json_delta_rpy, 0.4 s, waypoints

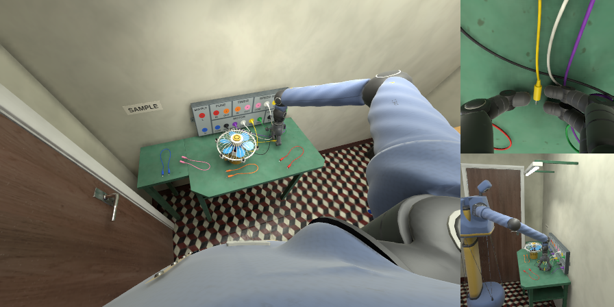R 799 -516 5, -2 -15 -99, 98 -18 1, 21, tips 0 -23 158, 15 21 159, -15 21 160. Base. Head -12 53. Camera 130 -24 856, 59 -13 -80, -22 -98 0

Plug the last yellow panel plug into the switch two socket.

{"arm": {"position": {"x": -0.4, "y": 0.1, "z": -1.8}, "rotation": {"roll": 0.0, "pitch": 0.3, "yaw": 0.0}, "grip": 0.06, "thumb": {"thumb_x": 0.0, "thumb_y": 6.6, "thumb_z": 0.0}, "index": {"index_x": 0.0, "index_y": -5.9, "index_z": 0.8}, "middle": {"middle_x": 0.0, "middle_y": -8.3, "middle_z": 0.1}}}
